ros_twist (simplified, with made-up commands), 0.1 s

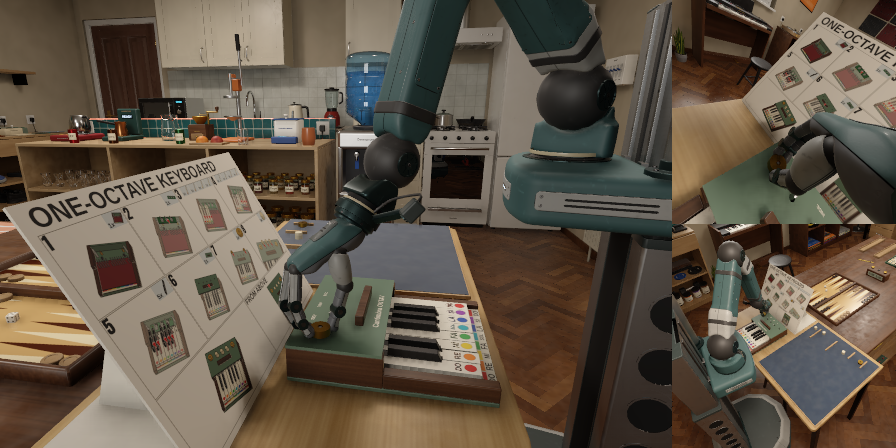R 362 402 70, -12 16 -98, 82 58 0, 16, tips 12 31 124, 23 62 125, 7 62 124. Base. Camera 163 828 341, 37 -89 -28, -93 -38 -1

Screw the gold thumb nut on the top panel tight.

twist: {linear: {x: 0.000, y: 0.000, z: 0.000}, angular: {x: 0.00, y: 0.00, z: 0.00}}
gripper: {position: 0.015}
thumb: {thumb_x: -0.035, thumb_y: -0.101, thumb_z: 0.030}
index: {index_x: 0.006, index_y: 0.055, index_z: 0.015}
middle: {middle_x: 0.004, middle_y: 0.050, middle_z: 0.015}
cmd_vel: {linear: {x: 0.000, y: 0.000}, angular: {z: 0.00}}
